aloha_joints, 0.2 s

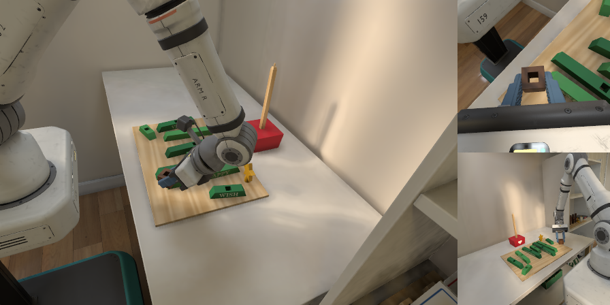R joints 26 36 116 16 71 10, 379 -94 84, -48 52 -71, 73 68 0, 33. Torso joints 481. Base. Camera 276 -553 529, 39 69 -61, 90 -43 9
[0.458, 0.631, 2.021, 0.271, 1.246, 0.177, 0.30, 0.481, 0.000, 0.000, 0.000]

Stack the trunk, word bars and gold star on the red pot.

[0.444, 0.554, 1.978, 0.333, 1.345, 0.267, 0.00, 0.481, 0.000, 0.000, 0.001]
